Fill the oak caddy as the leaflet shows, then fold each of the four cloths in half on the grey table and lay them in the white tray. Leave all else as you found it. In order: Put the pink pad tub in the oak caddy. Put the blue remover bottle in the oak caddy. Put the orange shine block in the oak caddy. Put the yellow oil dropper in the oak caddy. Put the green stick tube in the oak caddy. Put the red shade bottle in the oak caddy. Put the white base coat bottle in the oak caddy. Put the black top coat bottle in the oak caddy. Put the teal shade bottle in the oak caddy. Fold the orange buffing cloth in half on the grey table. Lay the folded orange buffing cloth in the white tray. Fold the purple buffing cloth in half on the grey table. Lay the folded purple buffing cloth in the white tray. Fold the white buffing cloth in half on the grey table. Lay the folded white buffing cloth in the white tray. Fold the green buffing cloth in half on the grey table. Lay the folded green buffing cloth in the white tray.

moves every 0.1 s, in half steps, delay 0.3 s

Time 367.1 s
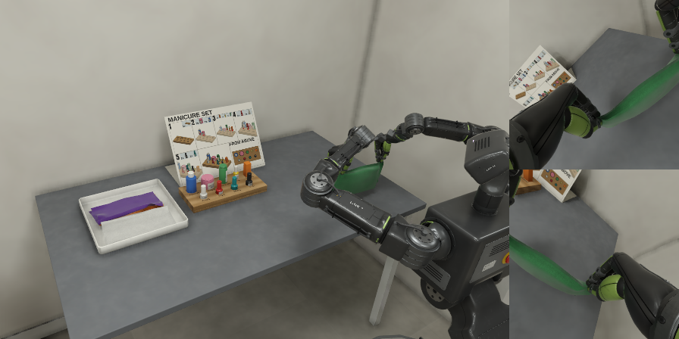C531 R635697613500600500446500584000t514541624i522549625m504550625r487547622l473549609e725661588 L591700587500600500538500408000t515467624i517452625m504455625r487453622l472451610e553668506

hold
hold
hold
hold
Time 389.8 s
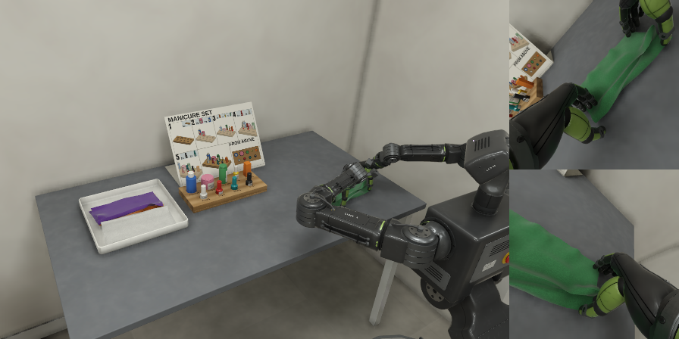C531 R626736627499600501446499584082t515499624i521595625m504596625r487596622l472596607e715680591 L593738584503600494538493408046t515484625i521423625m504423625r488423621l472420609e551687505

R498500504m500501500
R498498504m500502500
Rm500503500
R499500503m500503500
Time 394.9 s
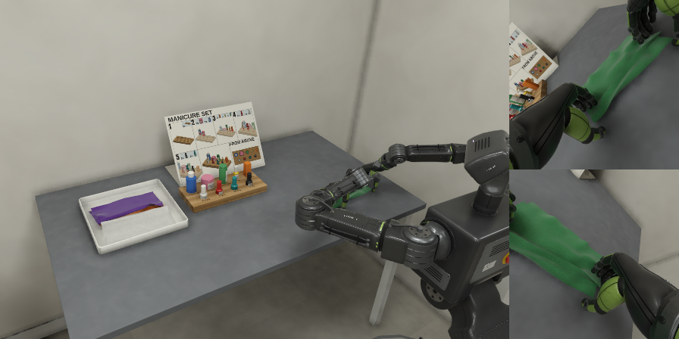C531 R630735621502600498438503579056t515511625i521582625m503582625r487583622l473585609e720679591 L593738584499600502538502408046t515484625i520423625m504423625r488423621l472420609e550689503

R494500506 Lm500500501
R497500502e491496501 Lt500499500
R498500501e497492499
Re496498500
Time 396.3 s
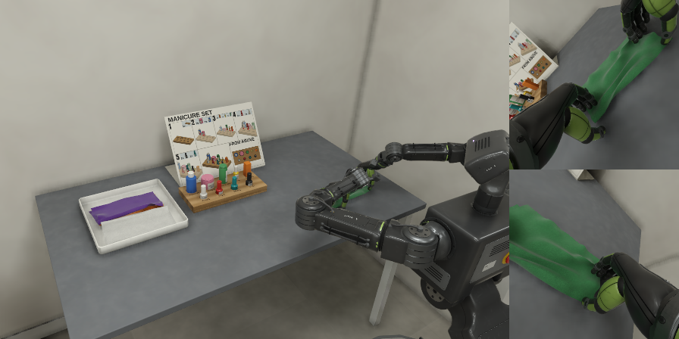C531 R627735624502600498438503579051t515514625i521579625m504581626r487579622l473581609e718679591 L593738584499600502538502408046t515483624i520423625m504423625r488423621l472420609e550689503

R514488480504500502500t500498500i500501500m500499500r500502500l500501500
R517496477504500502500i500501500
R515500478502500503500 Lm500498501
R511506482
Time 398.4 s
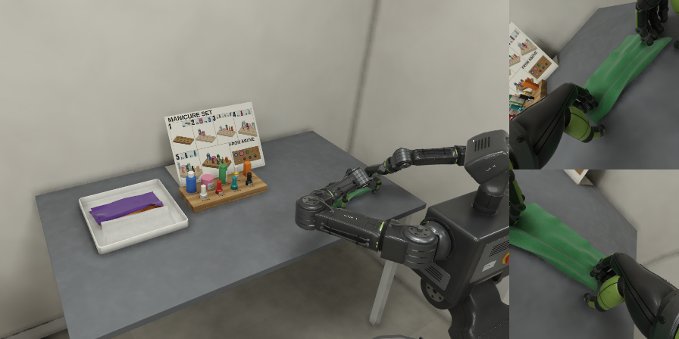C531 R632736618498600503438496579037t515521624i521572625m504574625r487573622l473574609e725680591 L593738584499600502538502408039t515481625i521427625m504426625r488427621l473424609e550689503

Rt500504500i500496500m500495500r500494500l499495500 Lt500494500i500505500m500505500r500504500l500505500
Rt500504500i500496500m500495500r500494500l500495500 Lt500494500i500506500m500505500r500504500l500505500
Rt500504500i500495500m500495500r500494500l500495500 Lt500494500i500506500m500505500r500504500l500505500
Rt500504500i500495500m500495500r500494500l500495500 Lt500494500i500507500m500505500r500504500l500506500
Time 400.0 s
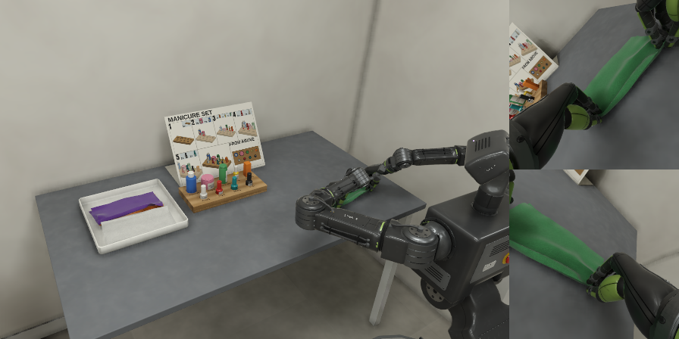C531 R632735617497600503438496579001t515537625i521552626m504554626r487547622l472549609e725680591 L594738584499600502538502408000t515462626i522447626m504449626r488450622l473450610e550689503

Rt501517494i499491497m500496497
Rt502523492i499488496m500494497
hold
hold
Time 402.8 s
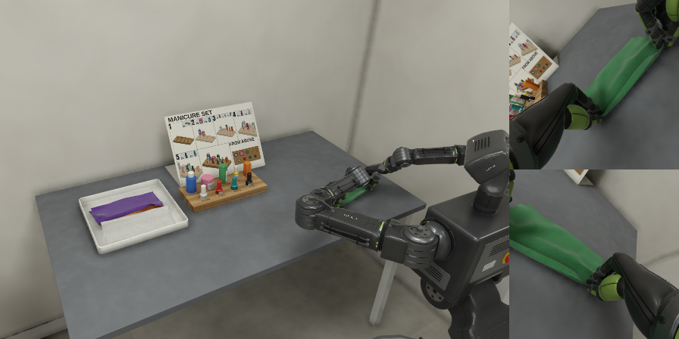C531 R632734618498600502438497579000t515539625i522552626m505553626r487547622l472549609e725679591 L593737584499600501538502408000t515460626i523449626m503451625r488453622l473451610e550688503

R498480504499502498500 L498480504
R497482502499502498500 L498480504
R498484501496500498500 L498484504
R498486501 L497488502498498501500
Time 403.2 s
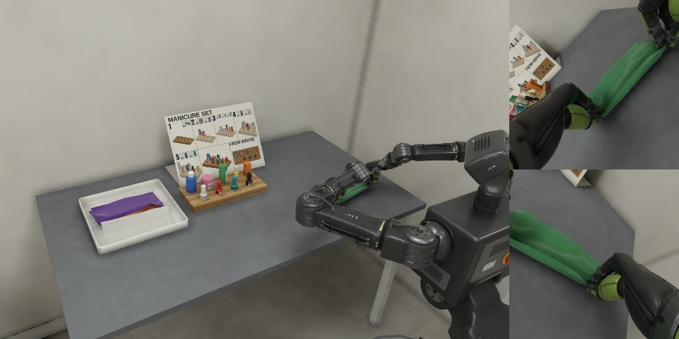C531 R631730618499600502439498579000t515539625i522552626m505553626r487547622l472549609e725676590 L592733585500600501539501408000t515460626i522449626m503451625r488453622l473451610e551685504

R500490500 L498490501
L500494500500500500500
hold
L501498497
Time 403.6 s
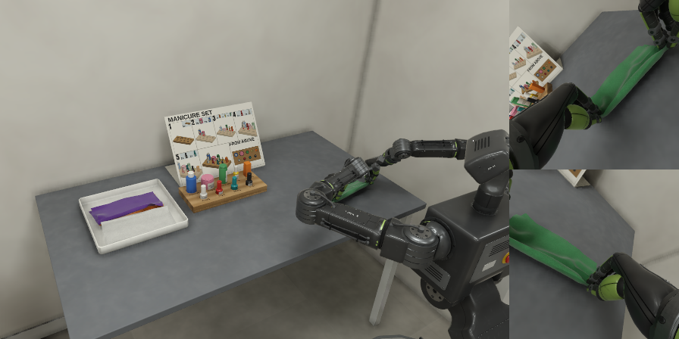C531 R631727619500600500439500580000t515539625i522552626m505553626r487547622l472549609e723674590 L592730586500600501539501408000t515460626i522449626m503451625r488453622l473451610e551683504

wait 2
R500494500 L500494500
R498488501 L498488501
R497478502 L496480505500498500500
R496472505 L495474507
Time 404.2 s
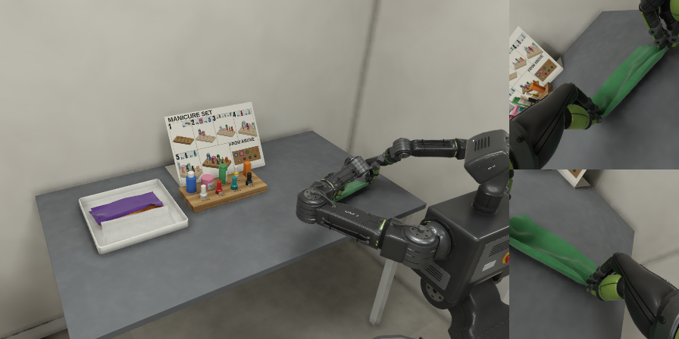C531 R631727619500600500439500579000t515539625i522552626m505553626r487547622l472549609e723674590 L592729586500600500539500408000t515460626i522449626m503451625r488453622l473451610e551683504

R496470505 L493472508500498500500
R496470505500498500500 L492472507500498500500
R495468503 L492470507
R494468501 L494470506500498500500
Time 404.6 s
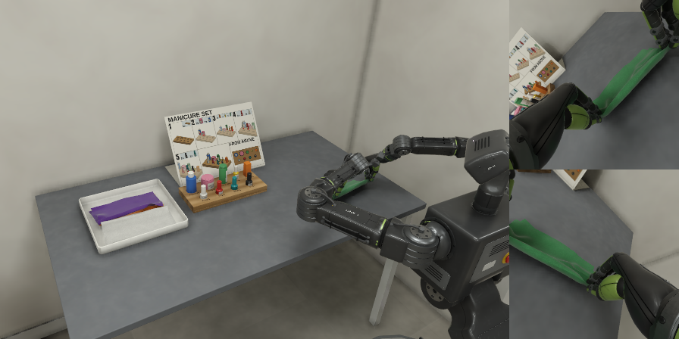C531 R630723620500600500439500580000t515539625i522552626m505553626r487547622l472549609e723673590 L591725587500600500540500408000t515460626i522449626m503451625r488453622l473451610e551682505

R496468498 L493470504500496500500
R498468497 L493470504
R498468497 L494470501500498500500
R497468495 L496470500500498500500
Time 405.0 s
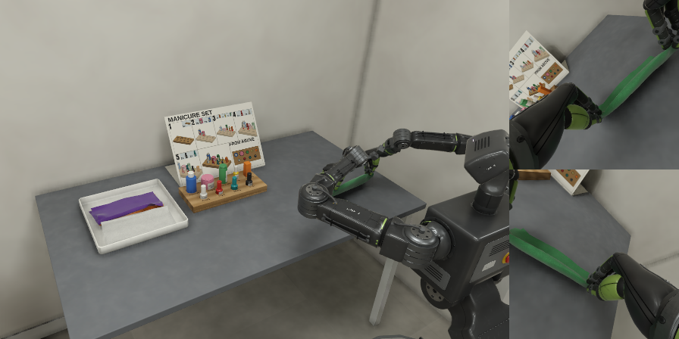C531 R629717621500600500439500579000t515539625i522552626m505553626r487547622l472549609e721670590 L589720589500600500541500409000t515460626i522449626m503451625r488453622l473451610e552679506

R498468492500502500500 L495470499500498500500
R498470489 L494468497500498500500
R499470487500502500500 L493468495
R496470486500502500500e494480497 L493470495e501480495
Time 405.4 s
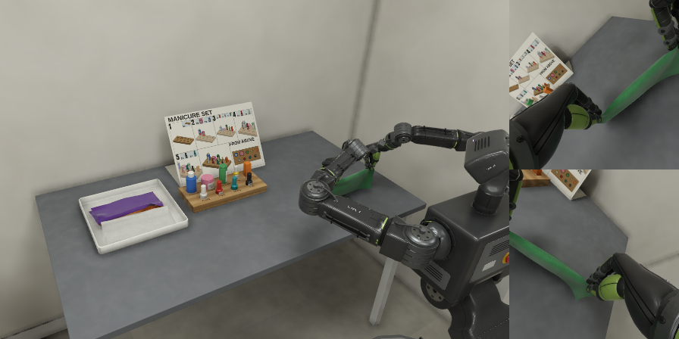C531 R628710620500600500439500579000t515539625i522552626m505553626r487547622l472549609e720668590 L588714590500600500543500410000t515460626i522449626m503451625r488453622l473451610e553676506

R495472484502502499500 L493472492
R496474481502504499500 L491472489
R494476478500504500500 L489472485500502500500
R494476478500504500500 L488474486500504500500
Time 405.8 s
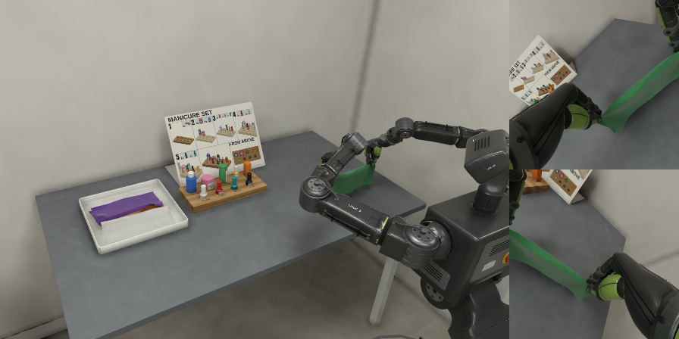C531 R628704618500600500440500580000t515539625i522552626m505553626r487547622l472549609e720664589 L586708590500600500544500410000t515460626i522449626m503451625r488453622l473451610e553673506

R494478478500504500500 L488476484500504500500
R493480476500504500500 L490476483500504500500
R492480479500504500500 L488478484500504500500
R493482481500504500500 L491482484500504500500
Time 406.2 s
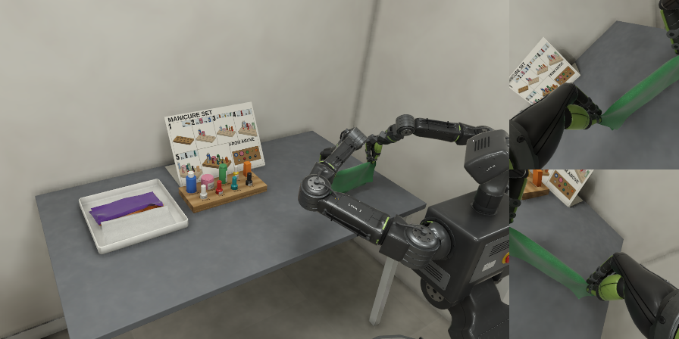C531 R627699614500600500442500582000t515539625i522552626m505553626r487547622l472549609e718661588 L584702588500600500543500410000t515460626i522449626m503451625r488453622l473451610e551670503

R495486484500504500500 L493484488500504500500
R497488488 L495486491
R500492493500502500500 L497492495500502500500
hold
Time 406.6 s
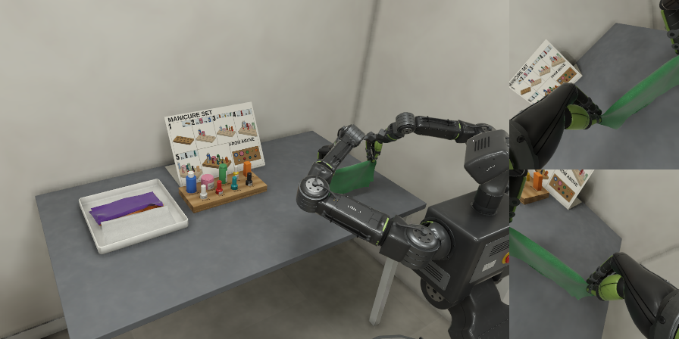C531 R625696610500600500445500583000t515539625i522552626m505553626r487547622l472549609e716659588 L581698584500600500540500408000t515460626i522449626m503451625r488453622l473451610e550669500

hold
hold
hold
hold
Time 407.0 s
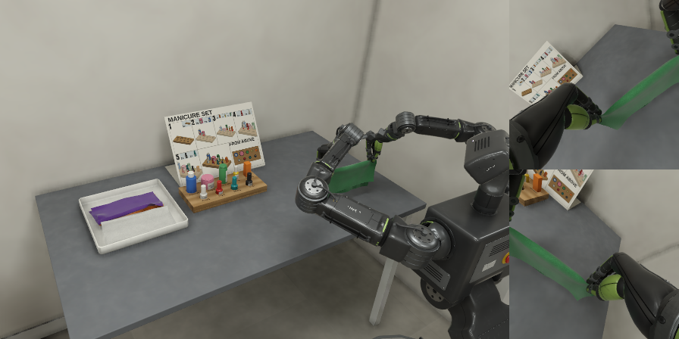C531 R625694608500600500446500584000t515539625i522552626m505553626r487547622l472549609e715658587 L580696583500600500538500408000t515460626i522449626m503451625r488453622l473451610e549669499

hold
hold
hold
hold
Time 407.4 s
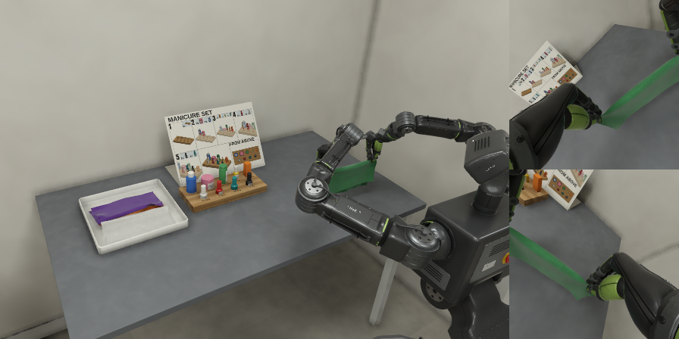C531 R625694608500600500446500584000t515539625i522552626m505553626r487547622l472549609e715658587 L580696583500600500538500408000t515460626i522449626m503451625r488453622l473451610e549669499

hold
hold
hold
hold
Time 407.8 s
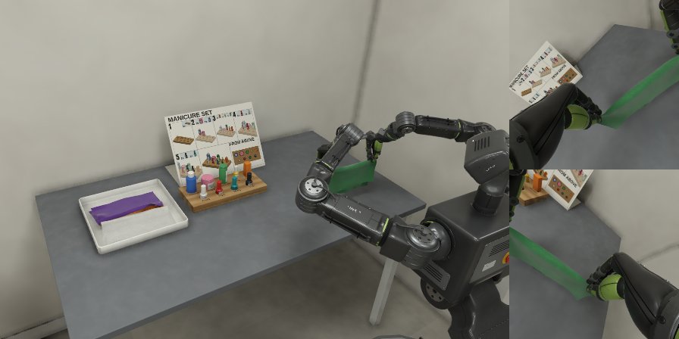C531 R625694608500600500446500584000t515539625i522552626m505553626r487547622l472549609e715658587 L580696583500600500539500408000t515460626i522449626m503451625r488453622l473451610e549669499

B500501500
B501505500
B502511501
B504517501
B505523501
B506528501
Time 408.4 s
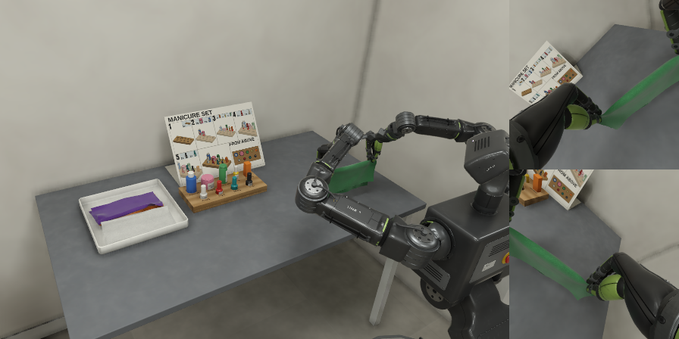C531 R624694608500600500446500584000t515539625i522552626m505553626r487547622l472549609e714658587 L580696583500600500538500408000t515460626i522449626m503451625r488453622l473451610e548669498

B507533501
B508538502
B509543502
B510547502
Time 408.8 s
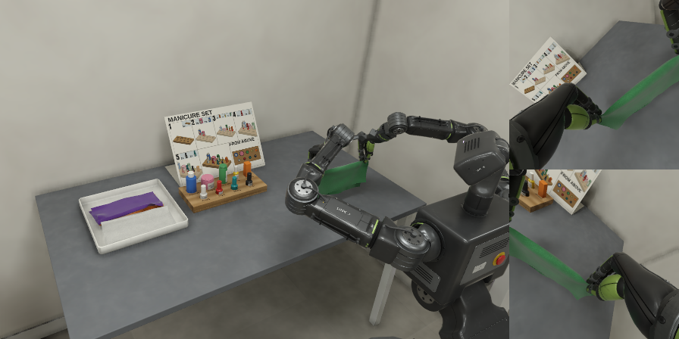C531 R614695605500600500446500584000t515539625i522552626m505553626r487547622l472549609e705658585 L570697581500600500539500408000t515460626i522449626m503451625r488453622l473451610e539669495

B510552502
B511556503
B512559503
B513562503
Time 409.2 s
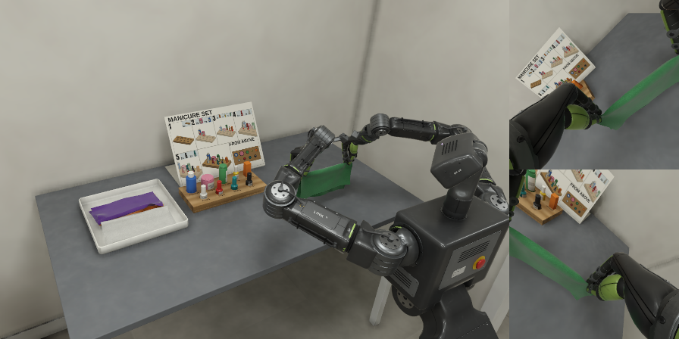C531 R599694601500600500445500584000t515539625i522552626m505553626r487547622l472549609e686658580 L555696576500600500539500408000t515460626i522449626m503451625r488453622l473451610e521669490

B513564503
B514566503
B514568503
B514570503
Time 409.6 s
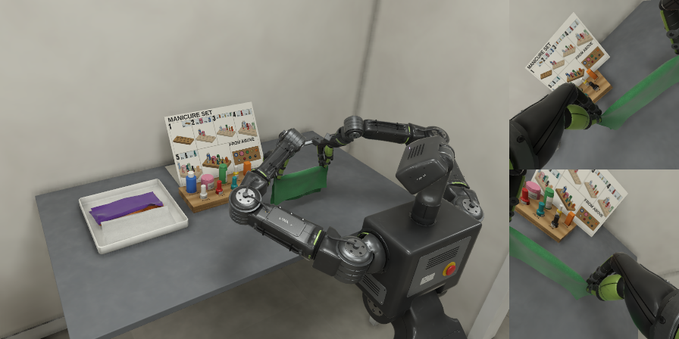C531 R570694592500600500445500583000t515539625i522552626m505553626r487547622l472549609e661658573 L526696566500600500540500408000t515460626i522449626m503451625r488453622l473451610e496669481

B514571503
B515571503
B515571504
B514570504
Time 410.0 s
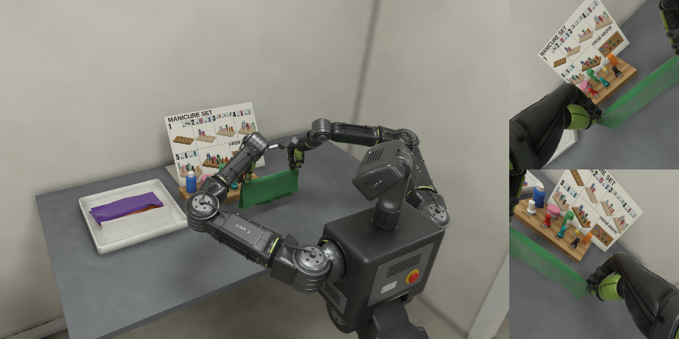C531 R540695583500600500444500583000t515539625i522552626m505553626r487547622l472549609e631658564 L496696557500600500541500409000t515460626i522449626m503451625r488453622l473451610e467669471

B514569503
B514567503
B514565503
B513563503
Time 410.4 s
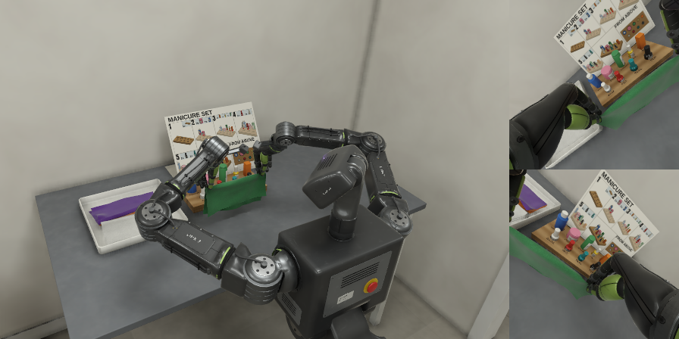C531 R509695573500600500443500582000t515539625i522552626m505553626r487547622l472549609e600658555 L465697546500600500542500409000t515460626i522449626m503451625r488453622l473451610e437669460

B512560502
B512556502
B511552503
B510549503
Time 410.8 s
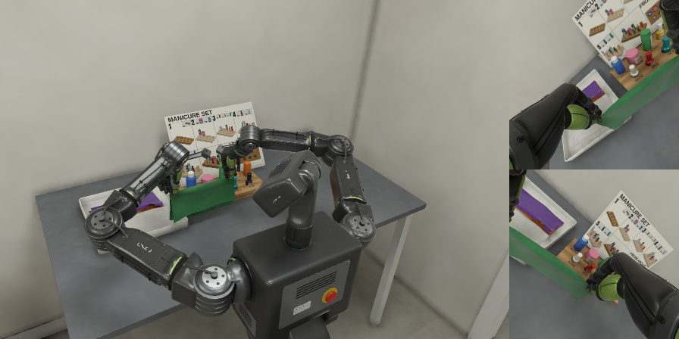C531 R480694563500600500442500582000t515539625i522552626m505553626r487547622l472549609e571658546 L437697536500600500543500410000t515460626i522449626m503451625r488453622l473451610e409669450

B509545502
B508540501
B507534502
B506529502
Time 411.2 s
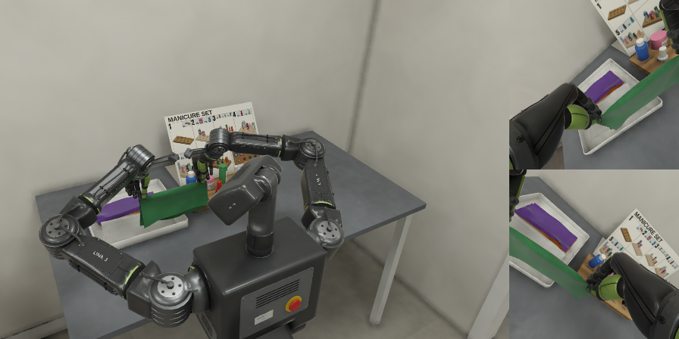C531 R456694555500600500442500581000t515539625i522552626m505553626r487547622l472549609e548658539 L413697528500600500543500410000t515460626i522449626m503451625r488453622l473451610e387669442

B505524501
B504519500
B503513500
B501507501
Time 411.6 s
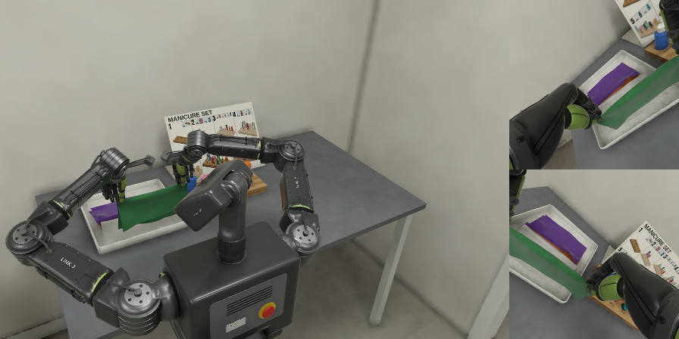C531 R441694549500600500441500581000t515539625i522552626m505553626r487547622l472549609e533658534 L398697522500600500544500410000t515460626i522449626m503451625r488453622l473451610e372669436

hold
hold
hold
hold
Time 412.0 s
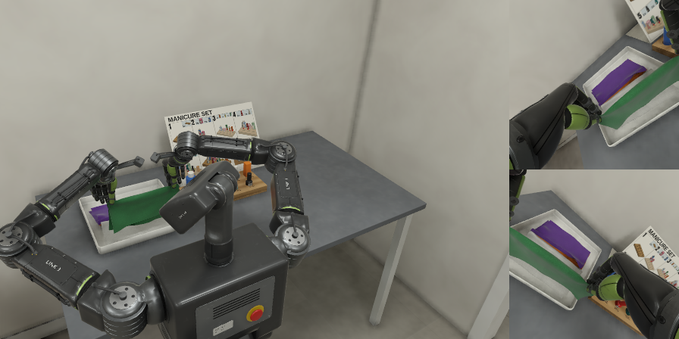C531 R435695547500600500441500581000t515539625i522552626m505553626r487547622l472549609e527658532 L392697520500600500544500410000t515460626i522449626m503451625r488453622l473451610e366669434

hold
hold
hold
hold
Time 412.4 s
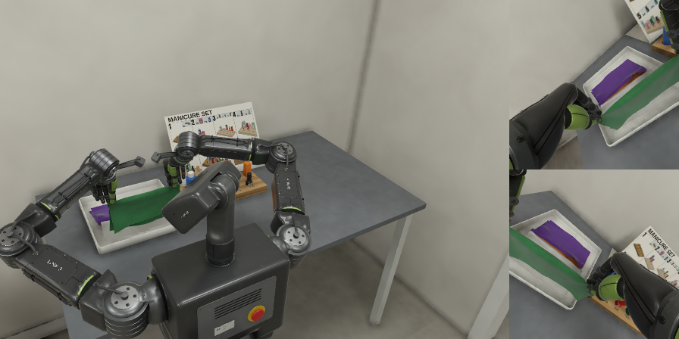C531 R435694547500600500441500581000t515539625i522552626m505553626r487547622l472549609e527658532 L392696520500600500544500410000t515460626i522449626m503451625r488453622l473451610e366669433

hold
hold
hold
hold
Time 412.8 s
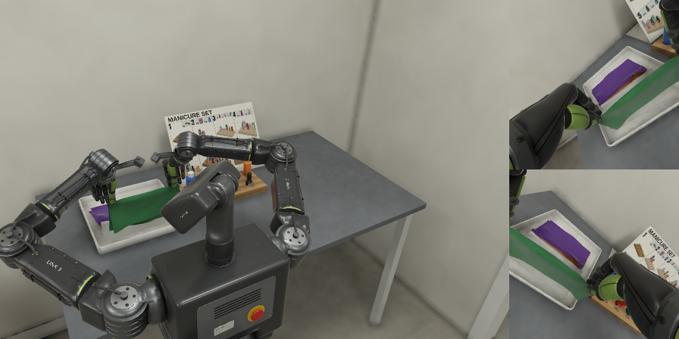C531 R435694547500600500441500581000t515539625i522552626m505553626r487547622l472549609e527658532 L392696520500600500544500410000t515460626i522449626m503451625r488453622l473451610e366669433

hold
hold
hold
R500502493 L500504493
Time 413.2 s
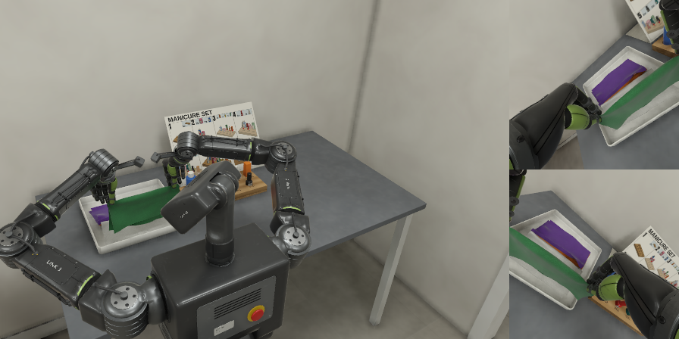C531 R435694547500600500441500581000t515539625i522552626m505553626r487547622l472549609e527658532 L392696520500600500544500410000t515460626i522449626m503451625r488453622l473451610e366669433

R497508488 L498510489
R493516481499500498500 L494518485
R491520477496500498500 L492522482499500498500
R495524480496500498500 L492526482496500498500
R496528486495500496500 L494528485
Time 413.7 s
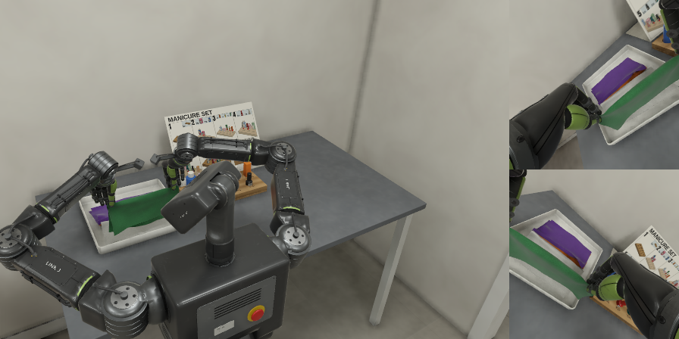C531 R435696546500600500441500581000t515539625i522552626m505553626r487547622l472549609e526658532 L392698519500600500544500410000t515460626i522449626m503451625r488453622l473451610e366670432

R498530497493500495500 L498530492495500499500
R496528505492500493500 L498530501491500496500
R494528513492500493500 L496528509490500494500
R490524519490500494500 L493526516490500494500
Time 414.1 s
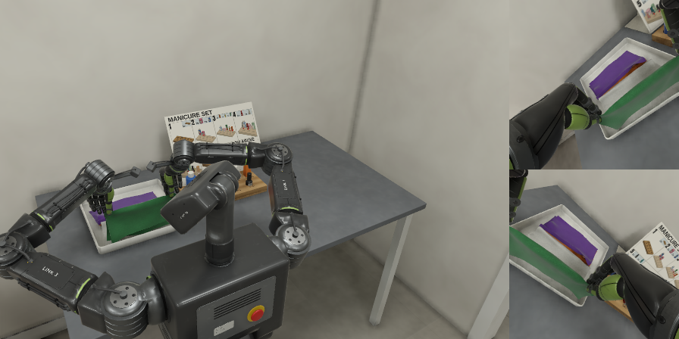C531 R433702542503600497441504581000t515539625i522552626m505553626r487547622l472549609e524660532 L390704515501600498544497410000t515460626i522449626m503451625r488453622l473451610e364673429

R489522520491500496500 L490524519491500496500
R487520521494500497500 L489520520491500496500
R489520520495500496500 L488518523492500498500
R489520520495500496500 L488518523494500497500
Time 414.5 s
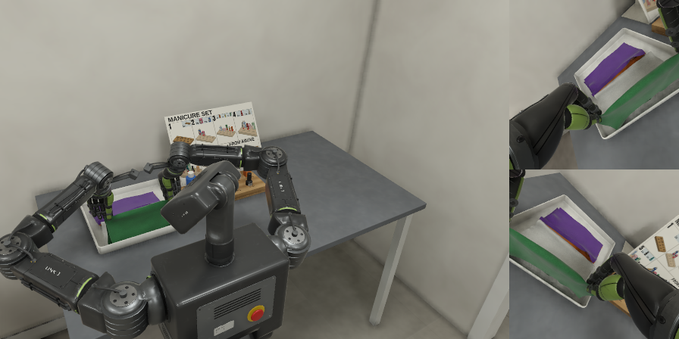C531 R431708545508599489442513580000t515539625i522552626m505553626r487547622l472549609e520663533 L389711518506599490544488411000t515460626i522449626m503451625r488453622l473451610e364676431

R488518523495500496500 L488518523494500497500
R488520523495500496500 L487518521494500497500
R488520523495500496500 L488518523495500499500
R487520521495500496500 L486518524495500499500
